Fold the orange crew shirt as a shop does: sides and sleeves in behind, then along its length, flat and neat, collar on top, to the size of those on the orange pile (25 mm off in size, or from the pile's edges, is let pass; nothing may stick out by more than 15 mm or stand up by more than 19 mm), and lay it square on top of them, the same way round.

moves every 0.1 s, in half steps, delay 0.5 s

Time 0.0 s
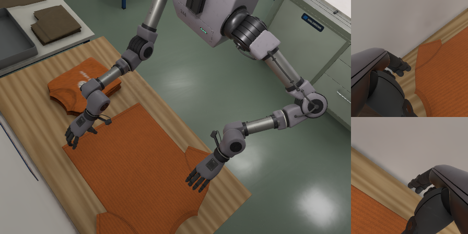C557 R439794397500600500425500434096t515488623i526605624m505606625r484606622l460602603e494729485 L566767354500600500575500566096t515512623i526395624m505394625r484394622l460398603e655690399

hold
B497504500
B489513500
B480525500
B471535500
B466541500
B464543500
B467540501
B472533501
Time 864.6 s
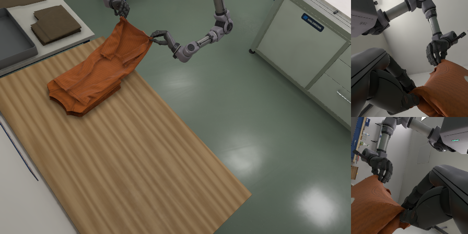C557 R460787608509502400586450507000t515537625i521552626m505551627r489547621l472548610e469772721 L507787570401502488511550414000t515463625i521448626m505449626r489453621l472452610e617773601

R476468472504502496500 L476468470504500496500
R476468470504500496500 L476468470504498498500
R476468472 L478468470504498498500
R476468470504500498500 L478466470504500496500
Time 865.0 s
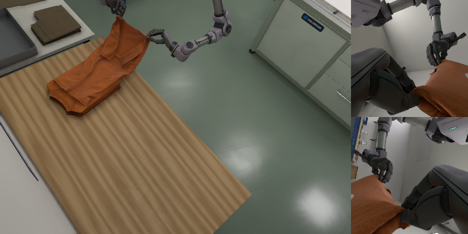C557 R455780601510505401585448506000t515537625i521552626m505551627r489547621l472548610e464773717 L502780563401505489512552415000t515463625i521448626m505449626r489453621l472452610e614774596

R474468468506500496500 L474466468504500496500
R472466464504500496500 L472466464506500496500
R470464462504500496500 L470466462506500496500
R468464462506502496500 L470466462506498496500
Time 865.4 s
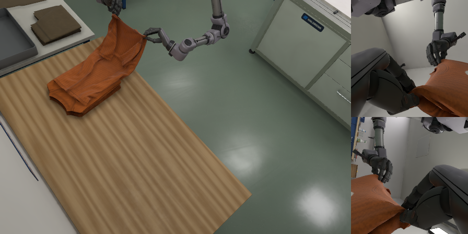C557 R450773595510508401584446504000t515537625i521552626m505551627r489547621l472548610e459773712 L497773557401508489514554417000t515463625i521448626m505449626r489453621l472452610e610774590

R468464464506502496500 L470464462506498496500
R470464464504500494500 L470464462506500496500
R470466462504500494500 L470464462504500496500
R470468462506500496500 L472466464504498496500
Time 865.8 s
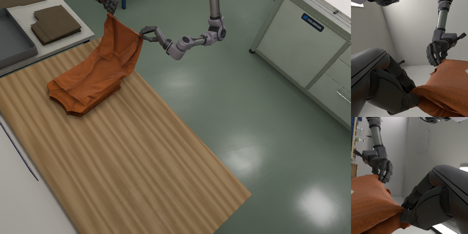C557 R444766587510511401582443502000t515537625i521552626m505551627r489547621l472548610e455774704 L491766549401511490515557419000t515463625i521448626m505449626r489453621l472452610e603775584

R474474468 L474476468504498496500
R476484472504502498500 L478484470504500498500
R476486470504502496500 L476486468504500498500
R472484464504500496500 L472484464504498496500
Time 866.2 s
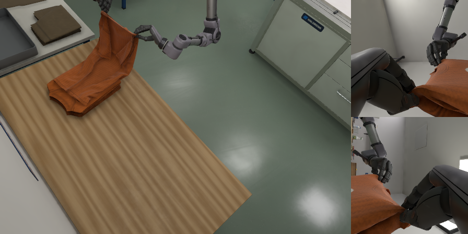C557 R437759579511515402580440500000t515537625i521552626m505551627r489547621l472548610e450774694 L484758541402515490517560422000t515463625i521448626m505449626r489453621l472452610e594775578

R468482460504500496500 L468482460504498496500
R466482460506500496500 L467482458506500496500
R468484460506500496500 L470484460506500496500
R470484462504502496500 L470484462504500496500
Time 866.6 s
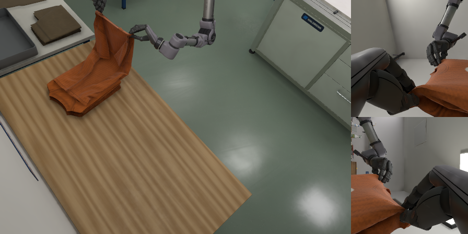C557 R431754572511518402578438497000t515537625i521552626m505551627r489547621l472548610e447774685 L478754534402517490519562424000t515463625i521448626m505449626r489453621l472452610e586774573

R472486468504502498500 L474486466504500496500
R478488476504500498500 L480488474
R488494486 L490494486502498498500
hold
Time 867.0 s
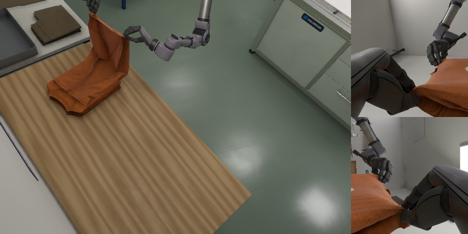C557 R424751563512521403576436495000t515537625i521552626m505551627r489547621l472548610e444771674 L471751525403521491520564426000t515463625i521448626m505449626r489453621l472452610e575772567

hold
hold
hold
hold
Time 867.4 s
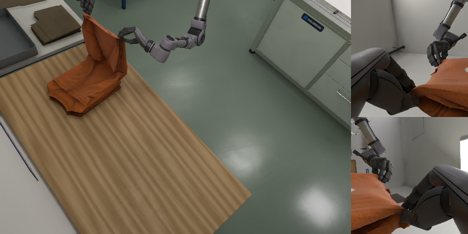C557 R419748558512523403575435494000t515537625i521552626m505551627r489547621l472548610e442768666 L467748520403523492522566428000t515463625i521448626m505449626r489453621l472452610e569769563

hold
hold
hold
hold
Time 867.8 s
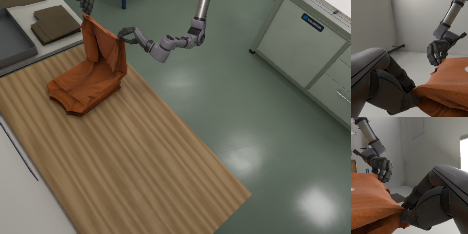C557 R419749558512523403575435494000t515537625i521552626m505551627r489547621l472548610e442768666 L467748520403523491522566428000t515463625i521448626m505449626r489453621l472452610e569769563

hold
hold
hold
hold
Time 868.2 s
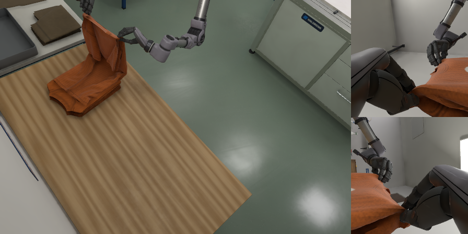C557 R419749558512523403575435493000t515537625i521552626m505551627r489547621l472548610e442768667 L467748520403523491522566428000t515463625i521448626m505449626r489453621l472452610e569769563

hold
hold
hold
hold
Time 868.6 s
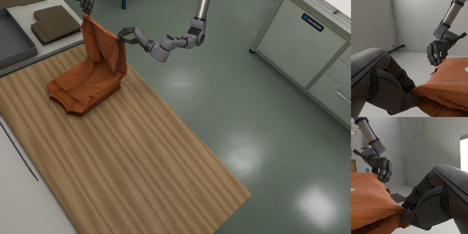C557 R419749558512523403575435493000t515537625i521552626m505551627r489547621l472548610e442768667 L467748520403523491522566428000t515463625i521448626m505449626r489453621l472452610e569769563

hold
hold
hold
hold
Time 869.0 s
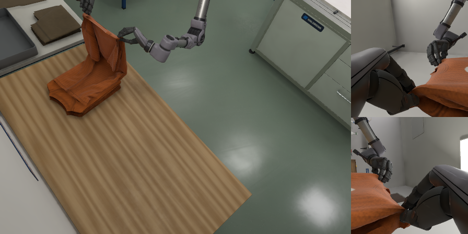C557 R419749558512523403575435493000t515537625i521552626m505551627r489547621l472548610e442768667 L467748520403523491522566428000t515463625i521448626m505449626r489453621l472452610e569769563

hold
hold
hold
hold
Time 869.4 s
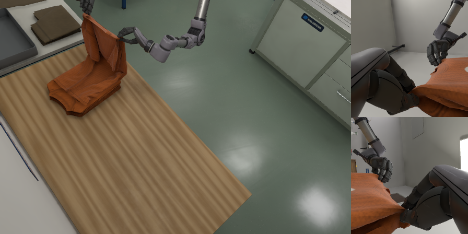C557 R419749558512523403575435493000t515537625i521552626m505551627r489547621l472548610e442768667 L467748520403523491522566428000t515463625i521448626m505449626r489453621l472452610e569769563

hold
hold
hold
hold
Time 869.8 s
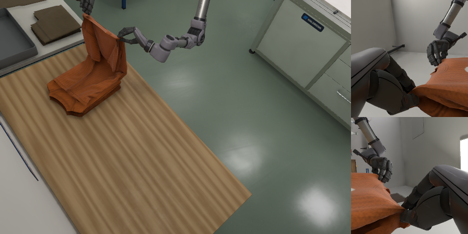C557 R419749558512523403575435493000t515537625i521552626m505551627r489547621l472548610e442768667 L467748520403523491522566428000t515463625i521448626m505449626r489453621l472452610e569769563

hold
hold
hold
hold
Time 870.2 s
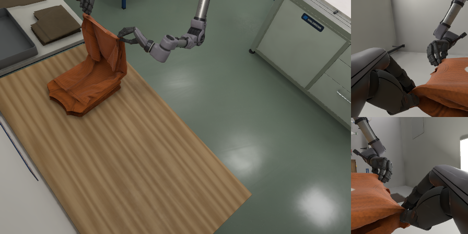C557 R419749558512523403575435493000t515537625i521552626m505551627r489547621l472548610e442768667 L467748520403523491522566428000t515463625i521448626m505449626r489453621l472452610e569769563

hold
R502500502 B501500500
R502500504 L502500504 B502500500
R502500506 L504500506 B503500500
R506500508 L506500506 B505500500
R508500510 L508500508 B506500500
R508498510 L510498510 B507500500
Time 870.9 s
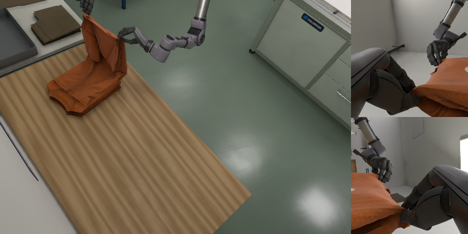C557 R419749558512523403575435493000t515537625i521552626m505551627r489547621l472548610e442769667 L467748520403523491522566428000t515463625i521448626m505449626r489453621l472452610e569769563

R510498514 L512500514 B508500500
R512500516 L512500516 B510500500
R512500516 L512500516 B511500500
R514500518 L514500516 B512500500
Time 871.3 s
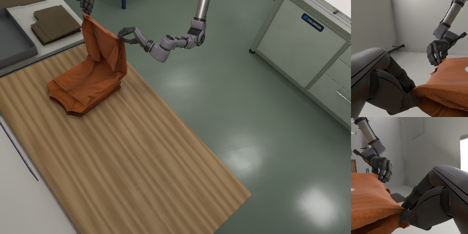C557 R420749558512523403575434493000t515537625i521552626m505551627r489547621l472548610e441769667 L467749520403523491522566428000t515463625i521448626m505449626r489453621l472452610e569770563

R516500520 L516500518 B512500500
R516500522 L518500522 B513500500
R516500522 L518500522 B514500500
R518500522 L518500524 B516500500
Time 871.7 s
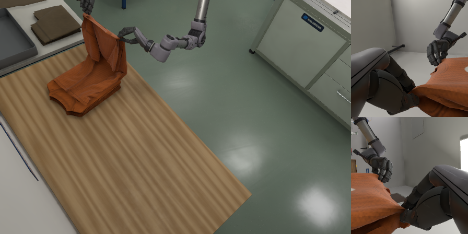C557 R420749558512523403575435493000t515537625i521552626m505551627r489547621l472548610e439771668 L467748520403523491522566428000t515463625i521448626m505449626r489453621l472452610e571771561

R520500524 L520498524 B516500500
R520500526 L520500524 B516500500
R520500526 L520502526 B516500500
R520500524 L520500524 B516500500
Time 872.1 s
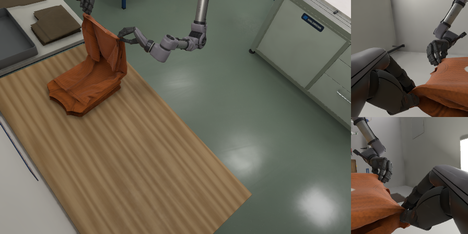C557 R420749558512523403575435493000t515537625i521552626m505551627r489547621l472548610e437772670 L467748520403523491522566428000t515463625i521448626m505449626r489453621l472452610e573773559

R520498526 L522500526 B517500500
R520500526 L522500526 B517500500
R520500526 L520500526 B517500500
R520500524 L518498524 B516500500
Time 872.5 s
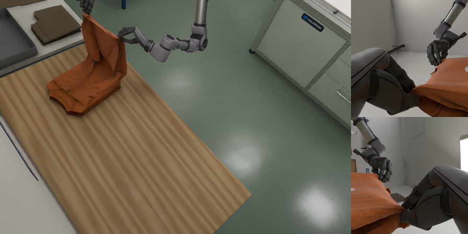C557 R420749558512523403575435493000t515537625i521552626m505551627r489547621l472548610e434772671 L467749520403523491522566428000t515463625i521448626m505449626r489453621l472452610e575773557

R520500526 L520500524 B516500500
R520500526 L520500524 B516500500
R518500524 L520500524 B516500500
R518500522 L518500524 B515500500
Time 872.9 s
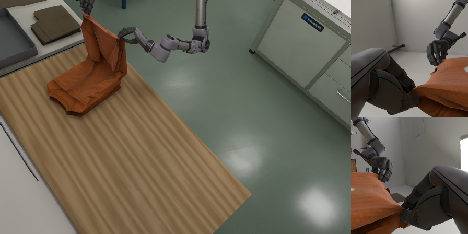C557 R419749558512523403575435493000t515537625i521552626m505551627r489547621l472548610e430772674 L467749520403523491522565428000t515463625i521448626m505449626r489453621l472452610e578773553

R518500522 L518500522 B514500501
R516500520 L516500518 B513500501
R516500520 L516500518 B512500500
R512500518 L514500516 B511500499
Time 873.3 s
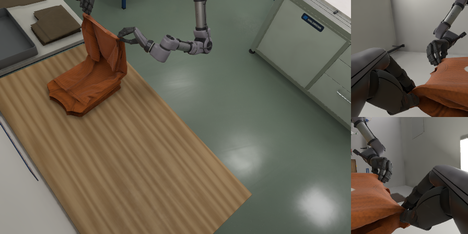C557 R419748558512523403575435493000t515537625i521552626m505551627r489547621l472548610e425770676 L467748520403523491522565428000t515463625i521448626m505449626r489453621l472452610e581772550

R512500516 L512500518 B510500500
R512500514 L512500516 B509500500
R510500512 L510500510 B508500500
R508500512 L510500510 B507500500
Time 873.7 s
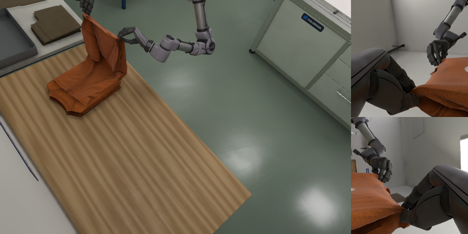C557 R420749558512523403575435493000t515537625i521552626m505551627r489547621l472548610e421768679 L467748519403523491523565428000t515463625i521448626m505449626r489453621l472452610e585769546

R506500508 L506500508 B506500500
R506500506 L504500506 B504500500
R504500504 L504500504 B503500500
hold
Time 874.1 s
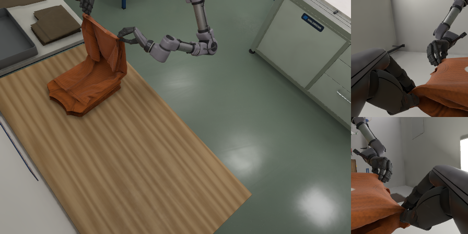C557 R419748558512523403575435494000t515537625i521552626m505551627r489547621l472548610e418765680 L467748520403523491522565428000t515463625i521448626m505449626r489453621l472452610e587767543

hold
hold
hold
hold
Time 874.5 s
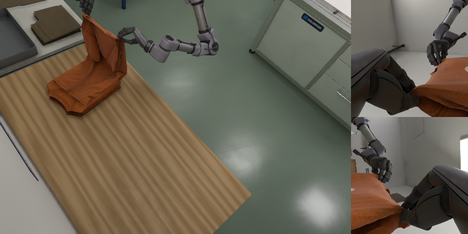C557 R419749558512523403575435494000t515537625i521552626m505551627r489547621l472548610e416764681 L467748519403523491522566428000t515463625i521448626m505449626r489453621l472452610e588766542

hold
hold
hold
hold
